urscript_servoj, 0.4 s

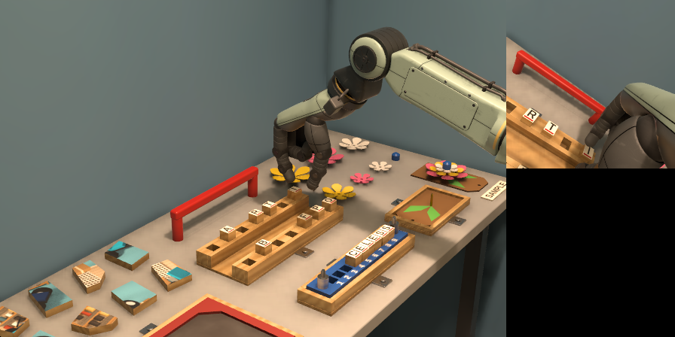R joints -9 15 91 1 -69 -1, 674 119 78, 0 0 -100, 98 18 0, 13, tips 19 34 148, 21 79 150, 8 52 90, -13 48 80. Torso joints 716. Camera -258 982 670, 71 -57 -41, -63 -77 0
servoj([-0.1609, 0.2702, 1.5820, 0.0152, -1.2074, -0.0214])
rq_move(227)
set_thumb([0.019, 0.034, 0.148])
set_index([0.021, 0.079, 0.150])
set_middle([0.008, 0.052, 0.090])
set_ring([-0.013, 0.048, 0.080])
set_torso([0.716])

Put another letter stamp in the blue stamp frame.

servoj([-0.1363, 0.3210, 1.4300, 0.0292, -1.1038, -0.0494])
set_index([0.020, 0.078, 0.150])
set_ring([-0.013, 0.048, 0.079])
